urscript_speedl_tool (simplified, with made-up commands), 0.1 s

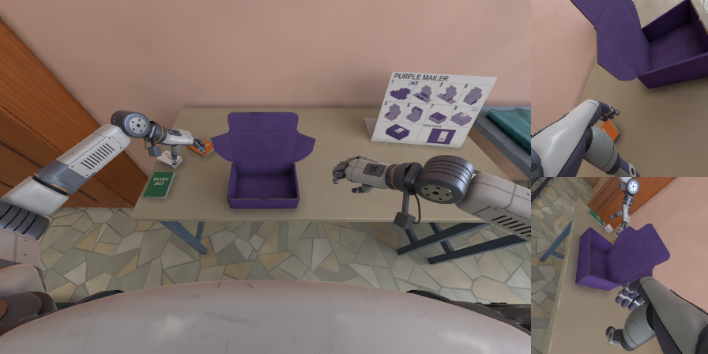R 245 450 294, 2 95 30, -84 -15 52, 43, tips 15 18 124, 21 76 125, 4 76 126, -12 77 121, -27 78 109. L -295 510 465, -9 99 7, -81 -4 -58, 96, tips 15 12 123, 21 -104 125, 4 -106 125, -13 -107 121, -29 -105 102. Base. Head 0 54. Camera 1402, 0 81 58, 100 0 0

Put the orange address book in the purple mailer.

right: speedl(in_tool([0.006, -0.086, -0.021, 0.15, 0.37, 0.45]), a=5)
right: rq_move(141)
right: set_thumb([0.000, 0.000, 0.000])
right: set_index([0.000, 0.000, 0.000])
right: set_middle([0.000, 0.000, 0.000])
right: set_ring([0.000, 0.000, 0.000])
right: set_little([0.000, 0.000, 0.000])
left: speedl(in_tool([-0.194, -0.130, 0.046, -0.02, -0.05, -0.49]), a=5)
left: rq_move(0)
left: set_thumb([0.000, 0.000, 0.000])
left: set_index([0.000, 0.000, 0.000])
left: set_middle([0.000, 0.000, 0.000])
left: set_ring([0.000, 0.000, 0.000])
left: set_little([0.000, 0.000, 0.000])
set_base([0.000, 0.000, 0.00])
set_head([0.00, 0.00])
